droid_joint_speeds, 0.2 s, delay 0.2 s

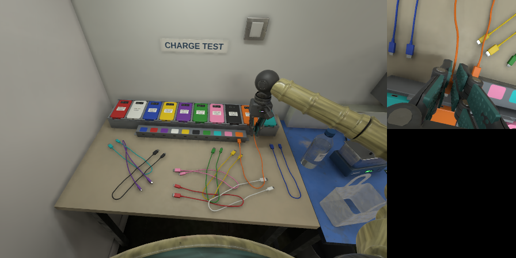R joints 58 64 123 107 -96 -101 55, 665 -403 894, -12 3 -99, 28 96 0, 11. Torso joints 643. Base. Camera 131 -17 1495, 70 -14 -70, -19 -98 0

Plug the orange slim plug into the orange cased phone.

[0.12, 0.01, -0.15, -0.04, 0.03, 0.06, -0.02, 1.00, 0.005, 0.000, 0.000, 0.00]
